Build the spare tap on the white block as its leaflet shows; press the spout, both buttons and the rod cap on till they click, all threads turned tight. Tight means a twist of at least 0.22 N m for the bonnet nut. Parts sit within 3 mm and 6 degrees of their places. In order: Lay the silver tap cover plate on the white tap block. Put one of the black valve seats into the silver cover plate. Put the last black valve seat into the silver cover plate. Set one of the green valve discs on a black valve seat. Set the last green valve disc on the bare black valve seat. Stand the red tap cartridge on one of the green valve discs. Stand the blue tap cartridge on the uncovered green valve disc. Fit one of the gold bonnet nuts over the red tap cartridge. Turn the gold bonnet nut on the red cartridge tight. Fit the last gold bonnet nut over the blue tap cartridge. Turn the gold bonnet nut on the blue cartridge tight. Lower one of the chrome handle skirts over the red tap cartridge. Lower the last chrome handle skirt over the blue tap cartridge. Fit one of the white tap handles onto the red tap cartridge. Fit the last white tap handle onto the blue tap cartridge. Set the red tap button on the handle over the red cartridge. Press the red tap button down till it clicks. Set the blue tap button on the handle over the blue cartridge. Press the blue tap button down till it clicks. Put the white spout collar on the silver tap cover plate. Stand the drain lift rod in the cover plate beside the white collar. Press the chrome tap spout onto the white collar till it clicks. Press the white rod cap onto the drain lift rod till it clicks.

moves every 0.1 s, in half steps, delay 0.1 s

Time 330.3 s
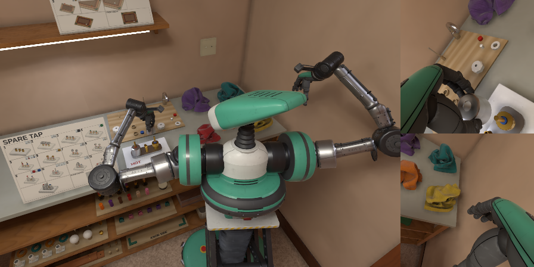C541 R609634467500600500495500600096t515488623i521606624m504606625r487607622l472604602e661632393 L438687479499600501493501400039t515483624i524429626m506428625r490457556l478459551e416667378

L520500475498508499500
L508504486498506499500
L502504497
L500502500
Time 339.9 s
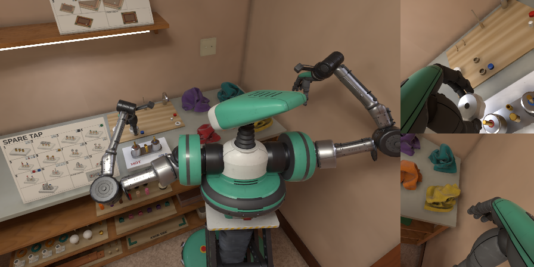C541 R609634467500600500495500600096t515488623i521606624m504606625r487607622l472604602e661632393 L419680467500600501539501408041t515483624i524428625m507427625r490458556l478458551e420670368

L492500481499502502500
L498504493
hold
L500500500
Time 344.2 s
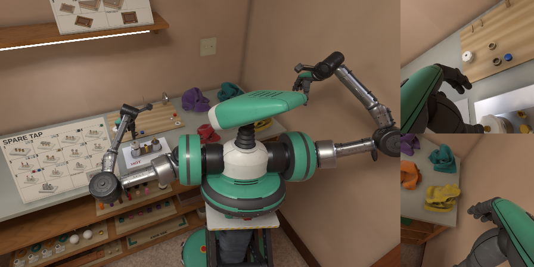C541 R609634467500600500495500600096t515488623i521606624m504606625r487607622l472604602e661632393 L409693476499600498569499428061t515491625i524416626m506416626r490459563l478460557e417667376

L430534583500436500500t500499500r500500502
L430534583502436501500r500500502
L432538581502436501500l500500502
L432540581500434503500
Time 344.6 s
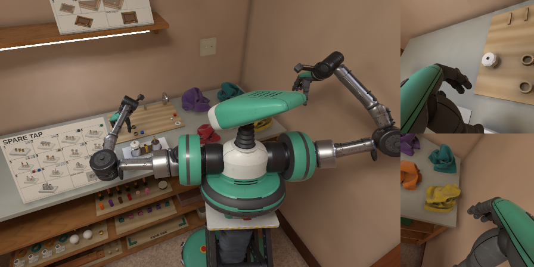C541 R609633467500600500495500600096t515488623i521606624m504606625r487607622l472604602e661632393 L395700492501600499594498465060t515491625i524416626m506416626r490460566l478461558e413663399

L432542581500434503500l501500501
L434542581502436504500
L439540572502444504500
L448536561500452503500e543500614
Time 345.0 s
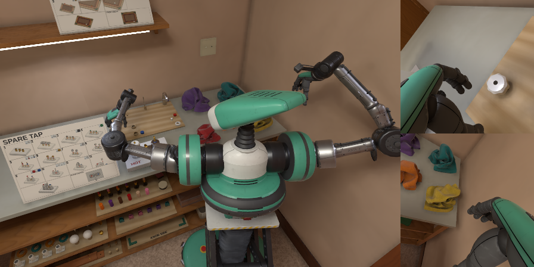C541 R609634467500600500495500600096t515488623i521606624m504606625r487607622l472604602e661632393 L382708508501600499600499508060t515491625i524416626m506416626r490460566l479461559e417664425

L459528546502460501500
L470522535503468502500
L482520519500478503500
L491516508500488503500
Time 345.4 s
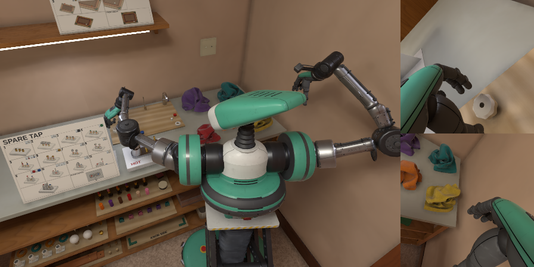C541 R609634467500600500495500600096t515488623i521606624m504606625r487607622l472604602e661632393 L376713516501600500595499531060t515491625i524416626m506416626r490460566l479461559e425664441

L496508502500494503500
hold
L500500500
hold
hold
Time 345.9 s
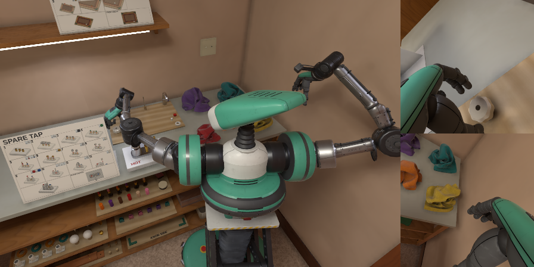C541 R609634467500600500495500600096t515488623i521606624m504606625r487607622l472604602e661632393 L376715516500600500594500533060t515491625i524416626m506416626r490460566l479461559e426665443

L500504503
L501510506
L501522506
L500528503
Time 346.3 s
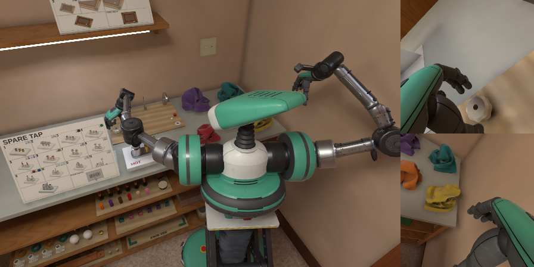C541 R609634467500600500495500600096t515488623i521606624m504606625r487607622l472604602e661632393 L376717517500600500594500533060t515491625i524416626m506416626r490460566l479461559e427666444

L500528500
L500522500
L500516500
L500510500
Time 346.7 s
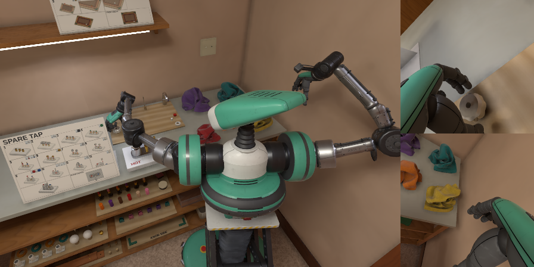C541 R609634467500600500495500600096t515488623i521606624m504606625r487607622l472604602e661632393 L376722517500600500594500533060t515491625i524416626m506416626r490460566l479461559e427668444

hold
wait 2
Lt500496500i500504500m501505500
hold
Lt500496500i500505500m500505500
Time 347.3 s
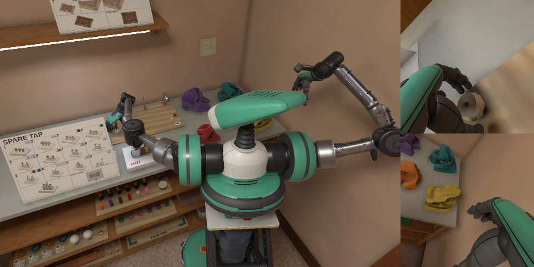C541 R609634467500600500495500600096t515488623i521606624m504606625r487607622l472604602e661632393 L376722517500600500594500533059t515490625i524416626m506416626r490460566l479461559e427668444

Lt500496500i500505500m500505500
Lt500496500i500505500m500505500
Lt500496500i500505500m500505500
Lt500496500i500506500m500506500
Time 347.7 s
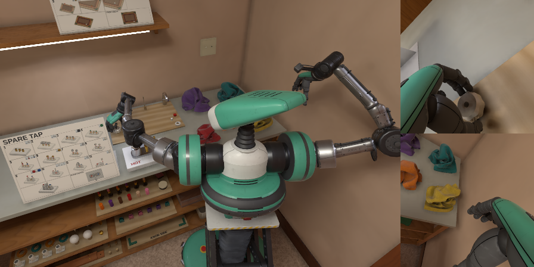C541 R609634467500600500495500600096t515488623i521606624m504606625r487607622l472604602e661632393 L376722517500600500594500533046t515484625i524424626m506424626r490460566l479461559e427668444

Lt500496500i500506500m500506500
Lt500500499i500506500m500500499
Lt500496499i500502499m500502499
Lt501488498i499504499m500505498r500500498l500500499
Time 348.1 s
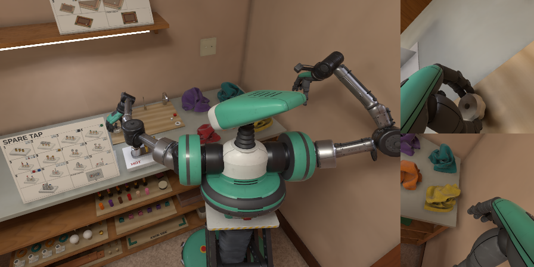C541 R609634467500600500495500600096t515488623i521606624m504606625r487607622l472604602e661632393 L376722517500600500594500533042t515485624i524429626m506427626r490460566l479461559e427668444

Lt502481497i499506498m500509498r500500497l500500497
Lt502481497i499508499
Lm499509498r500500497
L500496500t501482497i499509498r500500497l501499498
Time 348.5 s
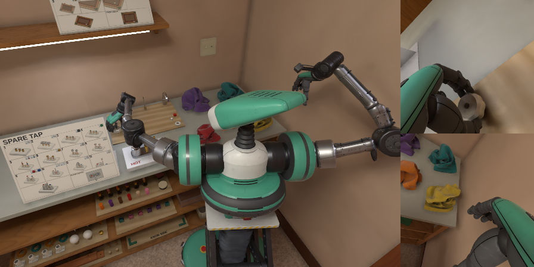C541 R609634467500600500495500600096t515488623i521606624m504606625r487607622l472604602e661632393 L376722517500600500594500533040t515482624i524428625m507427625r490460563l479460557e427668444

L500492500500502500500l501499498
L503484500500508500500r500500497l500499498
L507474495500516500500
L517466488500524500500i499508498m500509497r500499497l500500498
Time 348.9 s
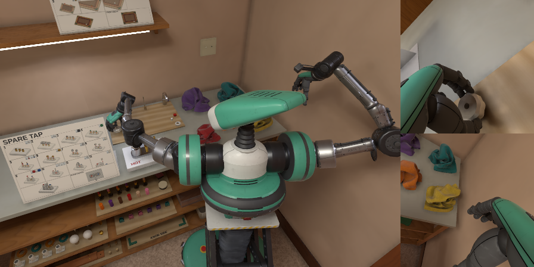C541 R608634467500600500495500600096t515488623i521606624m504606625r487607622l472604602e661632393 L376721518500600500595500531039t516482624i524429625m506428625r490460561l479459555e427667443

L530464478500534500500
L545462469501544498500t500482496r500499498l500499498
L555458462501552498500
L564456456500556500500r499499498l500499498
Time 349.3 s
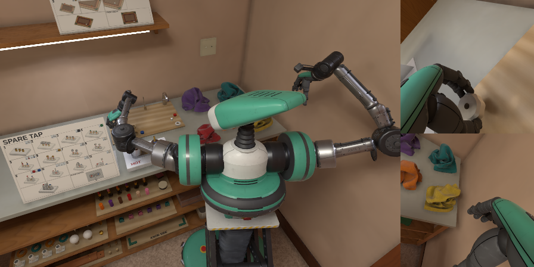C541 R608634467500600500495500600096t515488623i521606624m504606625r487607622l472604602e661632393 L383713513500600501600500505039t515482624i524429625m506428625r490459557l479459552e417665425

L571454454498560499500
L571452454500564497500
L571452454500564497500
L571452454500564497500
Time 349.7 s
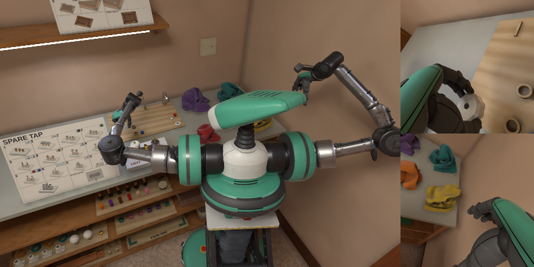C541 R609634467500600500495500600096t515488623i521606624m504606625r487607622l472604602e661632393 L397704504500600501593501463039t515482624i524429625m506428625r490458556l478458551e413663406

L573454453498564499500
L573454453498564499500
L573456453500564497500e505508432
L574458454500564497500e506518437
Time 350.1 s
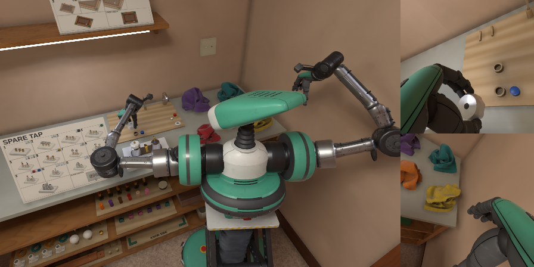C541 R609634467500600500495500600096t515488623i521606624m504606625r487607622l472604602e661632393 L411695494499600500568501427039t515482624i524429625m506428625r490458556l478458551e413664391

L575460452501566498500
L575460452500566497500
L575460452500564497500
L570460456500560497500
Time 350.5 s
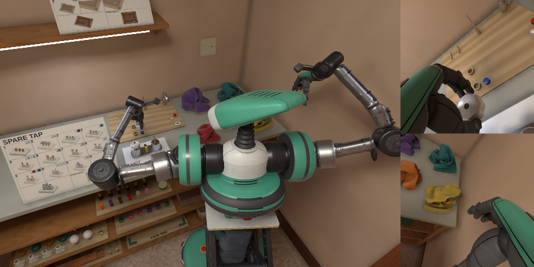C541 R609634467500600500495500600096t515488623i521606624m504606625r487607622l472604602e661632393 L427687484500600501529501404039t515482624i524429625m506428625r490458556l478458551e415667381

L562466460498554499500
L551472467498546499500
L541480474500536497500
L529490482500526497500
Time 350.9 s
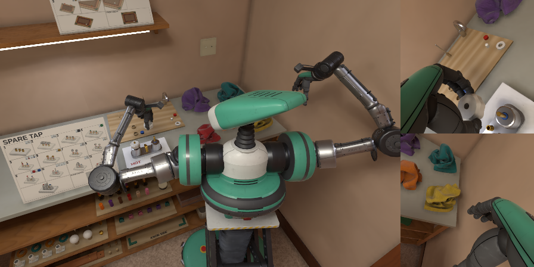C541 R609634467500600500495500600096t515488623i521606624m504606625r487607622l472604602e661632393 L438681476499600500495500400039t515482624i524429625m506428625r490458556l478458551e416668377

L515500491501516498500
L507504498500510500500
hold
L500502500
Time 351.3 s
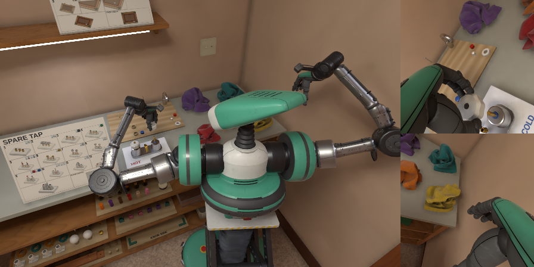C541 R609634467500600500495500600096t515488623i521606624m504606625r487607622l472604602e661632393 L441681474500600501484501401039t515482624i524429625m506428625r490458556l478458551e417668376

hold
hold
L500506500
L502514501500500503500
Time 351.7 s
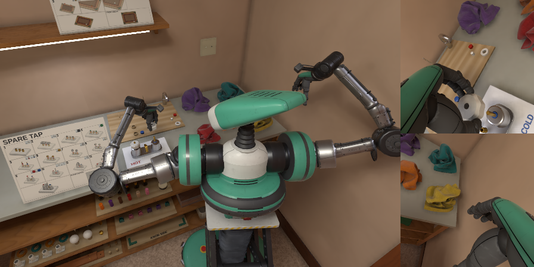C541 R609634467500600500495500600096t515488623i521606624m504606625r487607622l472604602e661632393 L441681474500600500484500401039t515482624i524429625m506428625r490458556l478458551e417668376

L503528500e503508492
L503536500502500504500
L503542500502500504500
L503542500
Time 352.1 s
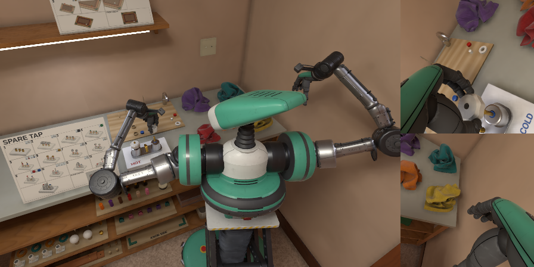C541 R609634467500600500495500600096t515488623i521606624m504606625r487607622l472604602e661632393 L442687474498600501484501401039t515482624i524429625m506428625r490458556l478458551e418669374

L501536498
L500528500
L500518500
L500510500
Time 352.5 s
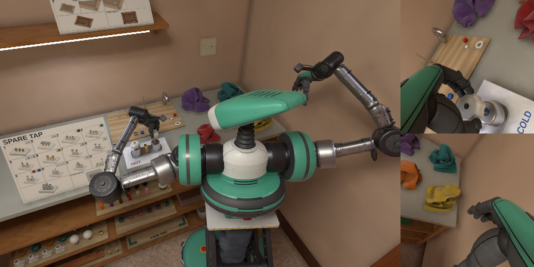C541 R609634467500600500495500600096t515488623i521606624m504606625r487607622l472604602e661632393 L442694474497600501484501401039t515482624i524429625m506428625r490458556l478458551e419669371

hold
hold
L500500500
hold
hold
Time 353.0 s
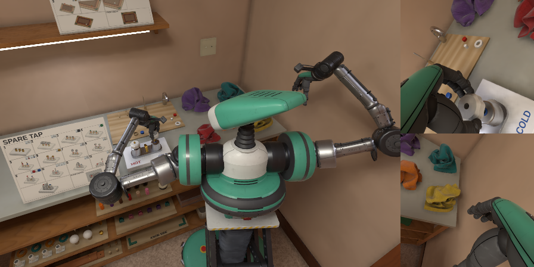C541 R609634467500600500495500600096t515488623i521606624m504606625r487607622l472604602e661632393 L442695474497600501484501401039t515482624i524429625m506428625r490458556l478458551e419669371

L501504498
L501512498
L500522500
L500530500t500482497m501510497r500499500
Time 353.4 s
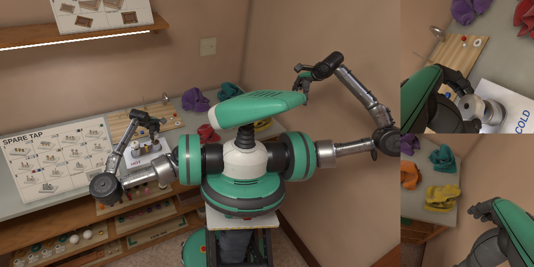C541 R609634467500600500495500600096t515488623i521606624m504606625r487607622l472604602e661632393 L442698474497600501484501401039t515482624i524429625m506428625r490458556l478458551e419669370

L500530500
L500524500e502508497
L501514498e502504497
L500508500e501502496
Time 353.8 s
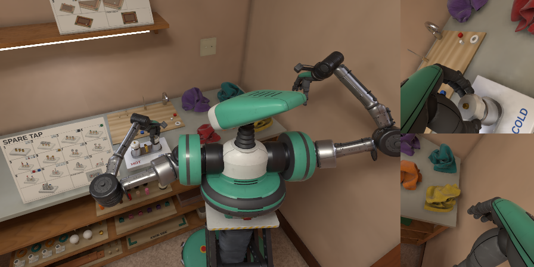C541 R609634467500600500495500600096t515488623i521606624m504606625r487607622l472604602e661632393 L442703474497600501484501401040t514483624i524429625m507428625r490457556l478458551e420670369

hold
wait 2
Lt501486498i499505499m499507498
L500500500t500495500i500502500m500503500
L500496500t500501500i500499500m500499500
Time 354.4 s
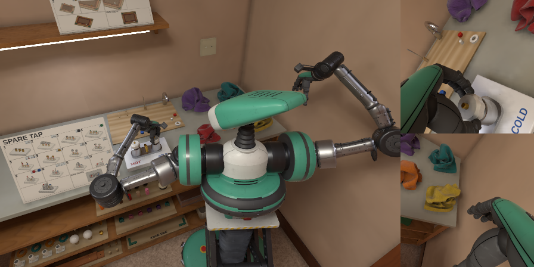C541 R609634467500600500495500600096t515488623i521606624m504606625r487607622l472604602e661632393 L442703474497600501484501401040t514483624i524429625m507428625r490457556l478458551e420670369

L500490500t500501500i500499500
L500478500t500502500i500498500m500498500
L500466500t500502500i500497500m500498500
L500466500t500505500i500493500m500493500r500501501l500501501
